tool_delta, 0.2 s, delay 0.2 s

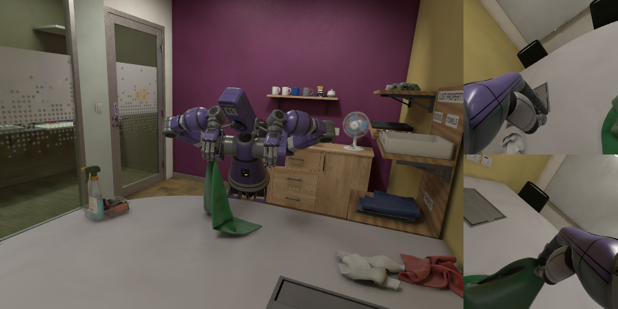R -75 294 1178, -3 99 -17, -19 -17 -97, 0, tips 16 45 122, 20 57 126, 4 54 125, -12 50 121. L 161 294 1131, -4 98 -17, 19 17 97, 0, tips 14 -41 121, 21 -53 126, 4 -52 125, -12 -51 122. Base. Camera 617, 1 22 97, 100 -4 0

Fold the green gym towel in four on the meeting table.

R500500500499500500500t505532481i500476489m500490495r500500500 L499500501500500499500t501504502i501501500m500502501r500500500 B500500500
